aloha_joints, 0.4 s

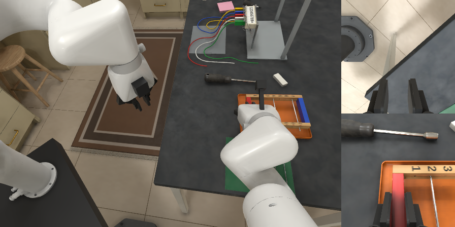R joints 173 -52 -142 94 9 -5 -46, 751 -19 858, 56 55 -62, 69 -72 0, 13. L joints 28 -5 -8 122 -1 63 107, 478 179 972, 0 0 -100, 100 -7 0, 22. Camera 357 -184 1442, 27 48 -84, 76 -64 -12
[0.495, -0.084, -0.141, 2.121, -0.018, 1.104, 1.862, 0.25, 3.028, -0.914, -2.474, 1.643, 0.155, -0.088, -0.808, 0.15]

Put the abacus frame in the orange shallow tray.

[0.494, -0.084, -0.142, 2.122, -0.018, 1.104, 1.861, 0.25, 3.060, -0.981, -2.491, 1.590, 0.140, -0.109, -0.816, 0.00]
